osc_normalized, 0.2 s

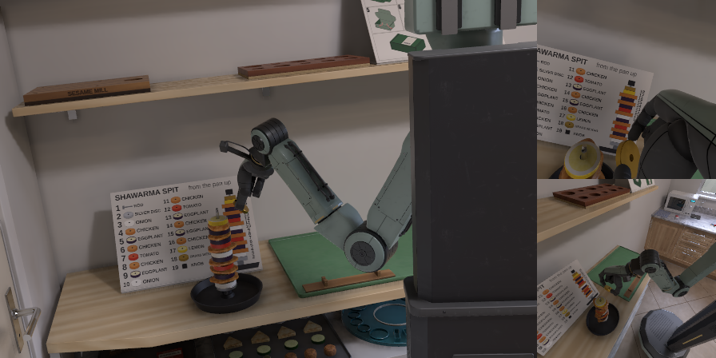R 378 508 1139, -3 36 -93, 100 10 0, 23, tips 22 27 129, 22 85 131, 8 54 76, -14 52 67. Base. Camera -1034 226 1617, 95 13 -28, 11 -99 -9

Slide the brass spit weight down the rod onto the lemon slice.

[0.117, -0.129, -0.134, 0.000, 0.000, 0.000, 0.86, 0.000, 0.000, 0.000, 0.000, 0.000, 0.000, 0.000, 0.000, 0.000, 0.000, 0.000, 0.000, 0.000, 0.000, 0.000]
